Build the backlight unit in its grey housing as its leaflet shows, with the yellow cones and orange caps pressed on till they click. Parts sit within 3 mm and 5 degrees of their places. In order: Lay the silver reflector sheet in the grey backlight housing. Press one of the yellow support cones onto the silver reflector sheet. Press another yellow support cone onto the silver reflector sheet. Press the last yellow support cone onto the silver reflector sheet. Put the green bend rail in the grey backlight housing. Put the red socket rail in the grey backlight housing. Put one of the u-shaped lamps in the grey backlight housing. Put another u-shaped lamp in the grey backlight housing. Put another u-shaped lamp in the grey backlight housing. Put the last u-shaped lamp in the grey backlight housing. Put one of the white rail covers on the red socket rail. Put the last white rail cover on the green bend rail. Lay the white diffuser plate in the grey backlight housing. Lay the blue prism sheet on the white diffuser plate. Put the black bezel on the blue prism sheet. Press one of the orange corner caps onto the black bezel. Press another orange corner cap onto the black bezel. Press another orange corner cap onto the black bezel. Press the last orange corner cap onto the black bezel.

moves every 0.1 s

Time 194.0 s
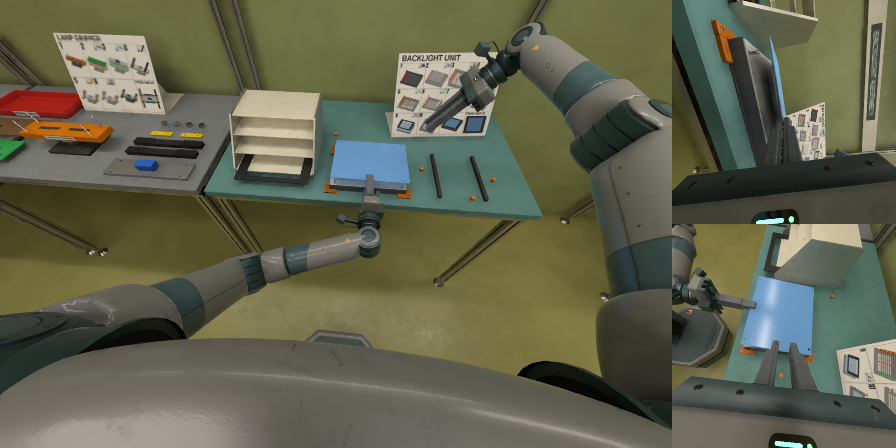C558 R573614414442581506509500600020e614560325 L530648392510506599501400506001e441644300 E506557

hold
L498498499
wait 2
L498499499501499500500
L497501500
L497503500501498499500
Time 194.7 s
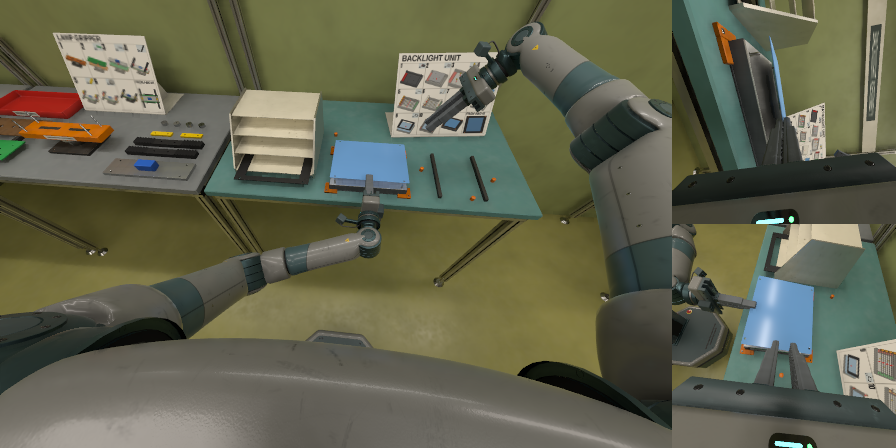C558 R573614414442581505509500600020e614560325 L529648392509506599501400506001e441644300 E506557

L498505500
L498506499
L499506499500500500500
L498507499
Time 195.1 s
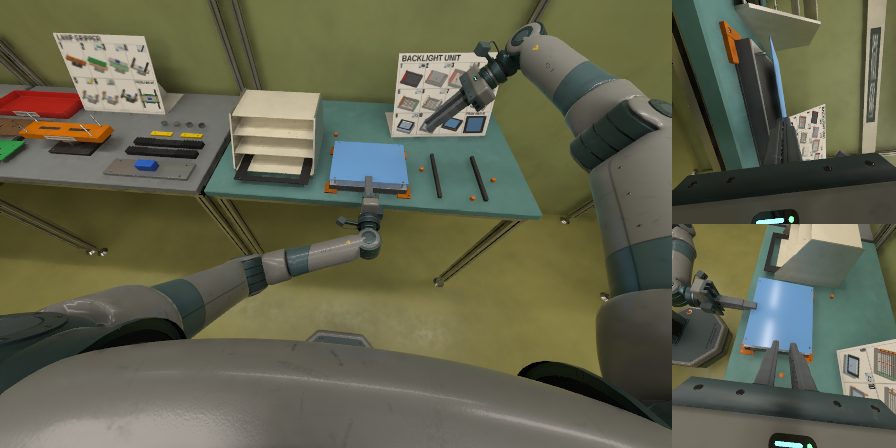C558 R573614414442581506509500600020e614560325 L529650392508505600500400505001e442644299 E506557

L499507499
L499507499
hold
hold
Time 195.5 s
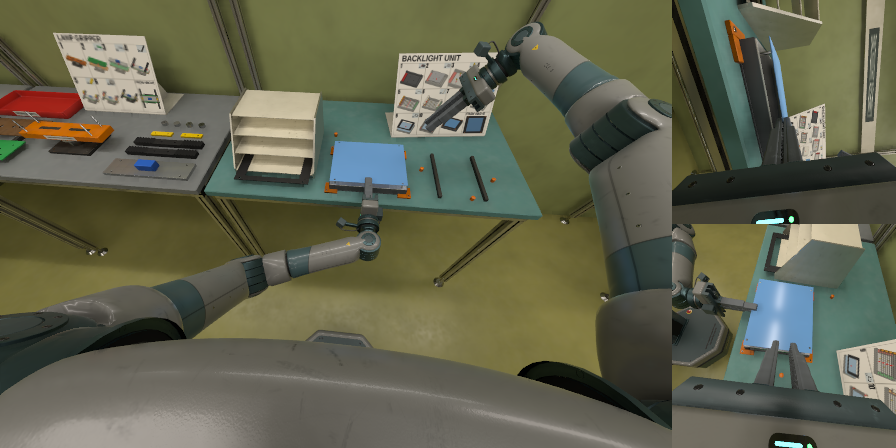C558 R573614414442581506509500600020e614560325 L529651392508503600500400503001e442645299 E506557

hold
hold
L499500499496500500514
L499500497494501501507
L498500491
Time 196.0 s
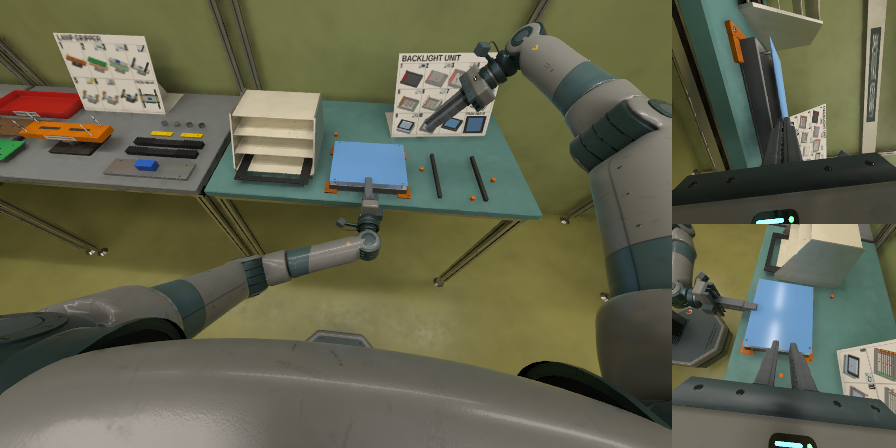C558 R573614414442581505509500600020e614560325 L529652392509505599501400505001e442645299 E506557

L497499483
L496495471
L493491462e490508487
L479492462e477507486
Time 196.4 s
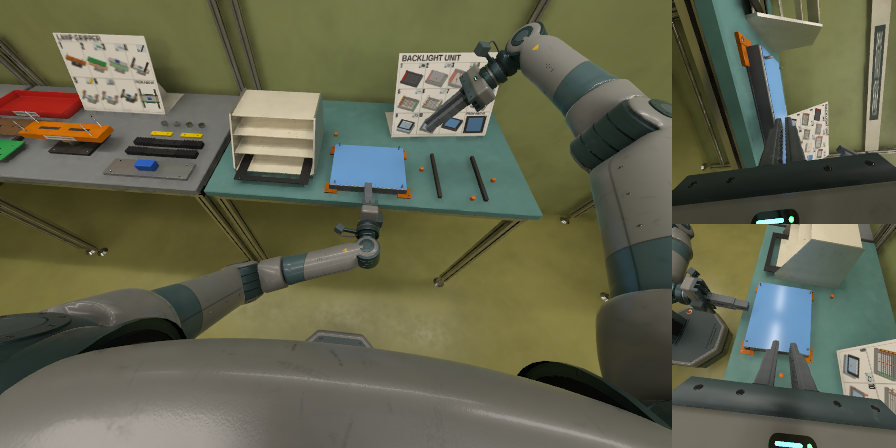C558 R573614414442581505509500600020e614560325 L528650382509509599501400509006e440647296 E506557

L462495471500500500503e461504487
L444500485e447500489
L435503496e440495491
L431504502e437491493
